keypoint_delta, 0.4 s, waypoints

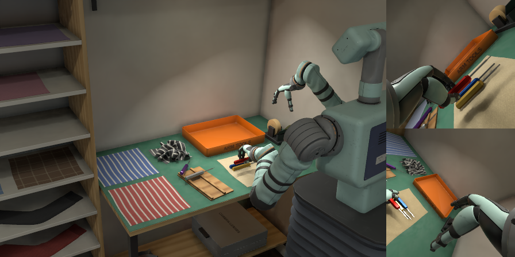R 398 724 1712, 0 100 0, -59 0 81, 81, tips 13 -10 103, 18 89 104, 3 90 105. L 242 953 1642, -23 89 40, 43 46 -78, 11, tips 13 -27 104, 17 -50 105, 3 -50 105. Base. Camera 1013, 1 44 90, 100 -2 0

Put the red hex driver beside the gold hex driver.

R500500500500500500500500500 L508524504497495511507505494t502483494i500510496m501505498
